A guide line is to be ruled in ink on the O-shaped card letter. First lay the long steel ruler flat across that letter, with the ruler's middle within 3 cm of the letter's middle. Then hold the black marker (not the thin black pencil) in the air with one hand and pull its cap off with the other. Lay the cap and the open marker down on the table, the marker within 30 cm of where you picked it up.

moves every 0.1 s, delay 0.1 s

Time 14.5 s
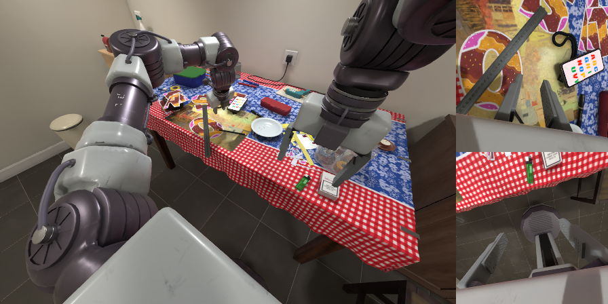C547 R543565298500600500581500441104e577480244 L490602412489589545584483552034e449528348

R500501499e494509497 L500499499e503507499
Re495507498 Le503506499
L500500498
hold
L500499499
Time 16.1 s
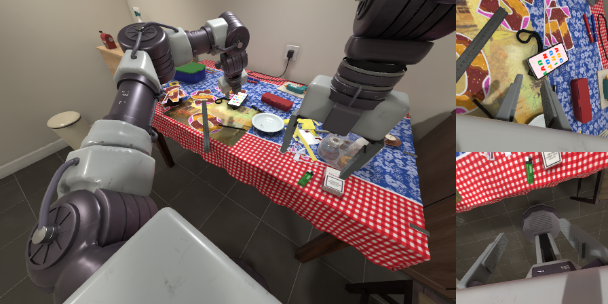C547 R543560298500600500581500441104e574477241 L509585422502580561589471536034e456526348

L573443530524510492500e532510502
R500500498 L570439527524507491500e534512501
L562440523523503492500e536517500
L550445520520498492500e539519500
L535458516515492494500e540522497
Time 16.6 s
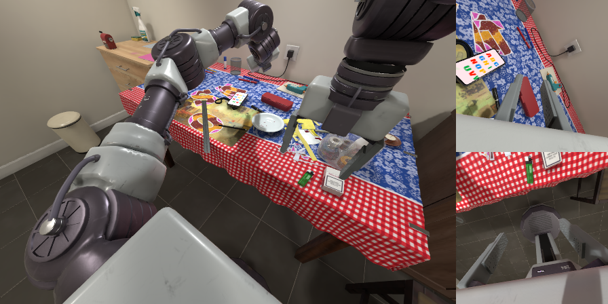C547 R543560298500600500581500441104e574477241 L541558436518552584587451511034e472530349

L520475513509488495500e538523496
L507495508503485498500e537524495
L496515504497483500500e533526493
L490533496490483502500e531527493
L486547489485483504500e529525491
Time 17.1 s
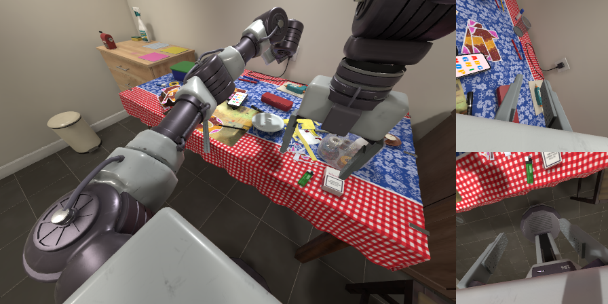C547 R543560298500600500581500441104e574477241 L547554441501546589581447527034e490540347

L486555481482485506500e526523490
L487558475480488507500e523519490
L490554472480491506500e519516490
L492547472482493506500e518512492
L494536476486495505500e514509493
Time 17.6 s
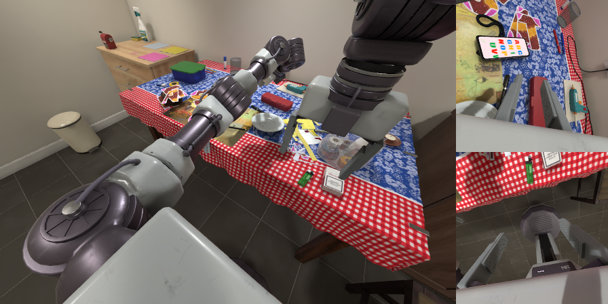C547 R543560298500600500581500441104e574477241 L541580432479570568576468557034e501551343

L496523482490497503500e509505494
L498511489495498501500
L498503495
hold
hold
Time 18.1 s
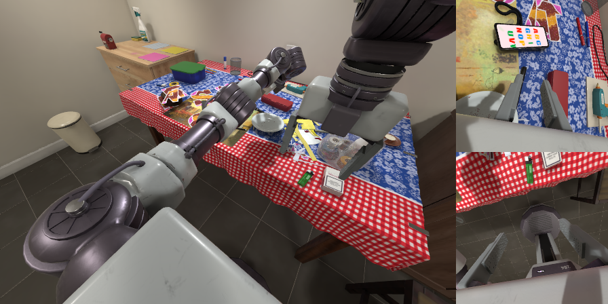C547 R543560298500600500581500441104e574477241 L540589427473577558575478563034e504555341

hold
hold
hold
L499498497
L498498497
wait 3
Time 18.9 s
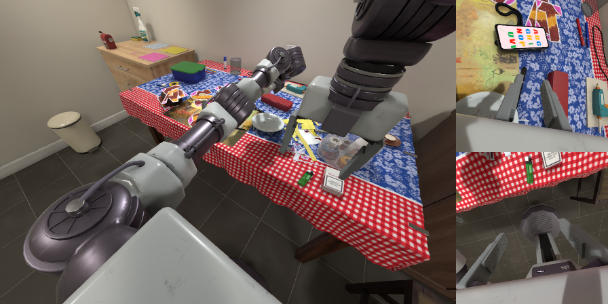C547 R543560298500600500581500441104e574477241 L540589427473577558575478563034e503555341

L500508497500500500489
L501518497
L501533496499500501500
L501540497
L501540497499500501500
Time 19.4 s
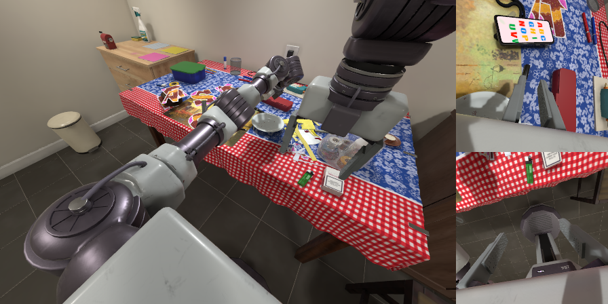C547 R543560298500600500581500441104e574477241 L540598426473577557575479563023e504558341

L500532497
L500521497
L499514497
L499507498
hold
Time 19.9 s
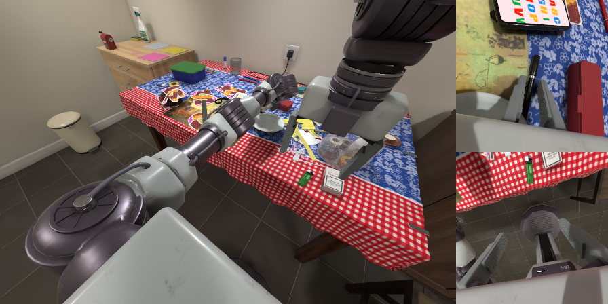C547 R543560298500600500581500441104e574477241 L541610426472577557575480564023e504564340

hold
hold
L499501497500500500477
hold
hold
hold
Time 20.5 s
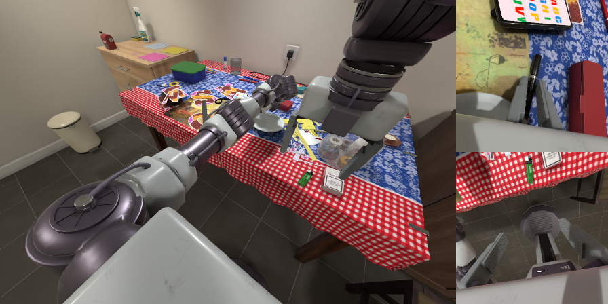C547 R543560298500600500581500441104e574477241 L541611426472577557575480564014e504565340

L500499498
hold
hold
R500499499500500500460 L493498505
R500499499500500500460 L487494512
